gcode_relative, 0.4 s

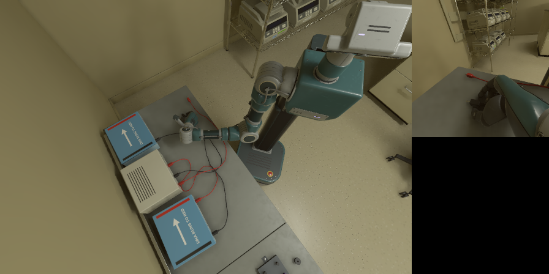R 91 -567 13, -32 -64 -70, -89 45 0, 17, tips 16 25 124, 16 69 125, 6 43 74, -10 40 66, -21 39 60. Base. Camera 584 -217 1077, -35 -16 -92, -31 95 -5

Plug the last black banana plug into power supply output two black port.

G91 G1 X0.6 Y-0.6 Z0.7 A-0.2 B0.1 C0.0 S1.2
M100 (thumb) 0.7 11.7 -2.3
M100 (index) 1.0 -11.4 -2.4
M100 (middle) 0.1 -0.1 -3.2
M100 (ring) 0.0 0.6 -2.2
M100 (little) 1.0 -0.5 -2.5
